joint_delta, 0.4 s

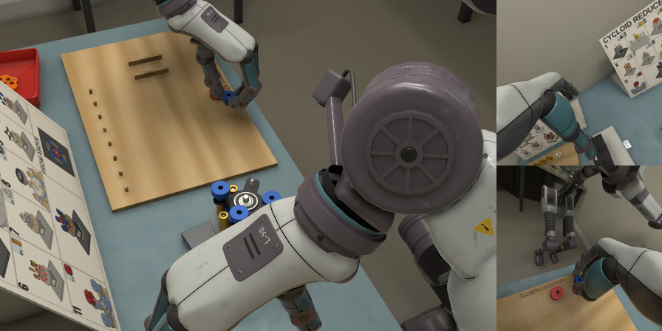R joints 127 68 -93 116 126 -85 -86, 536 -263 854, 0 0 -100, -68 74 0, 14, tips 22 40 153, 34 74 154, 9 76 154. L joints 112 56 -48 115 65 -97 47, 734 276 1047, 0 0 -100, -100 0 0, 119, tips 22 14 152, 30 -130 154, 6 -130 154. Torso joints 284. Camera 824 529 1538, -27 -65 -72, -93 37 1

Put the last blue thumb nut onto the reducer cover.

R551401519479546480551486t501510498i499495498m499495498 L499500500500500501500500
